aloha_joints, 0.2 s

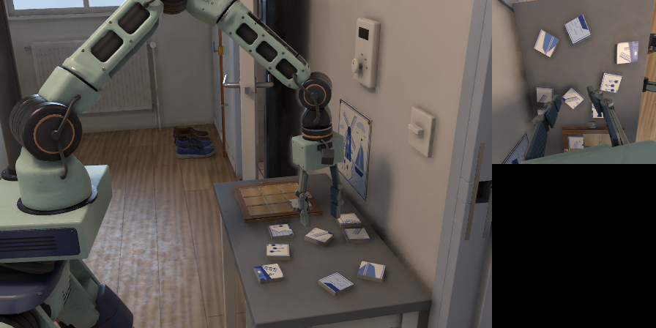R joints -32 45 -33 95 32 45 57, 570 81 88, 7 0 -100, -95 -31 -6, 64. Torso joints 362. Base. Camera 348 -938 631, 5 92 -38, 100 -6 -2
[-0.566, 0.778, -0.578, 1.666, 0.551, 0.792, 1.002, 0.46, 0.362, 0.000, 0.000, 0.000]

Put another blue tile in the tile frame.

[-0.540, 0.782, -0.609, 1.695, 0.493, 0.737, 0.939, 0.46, 0.362, 0.000, 0.000, 0.000]
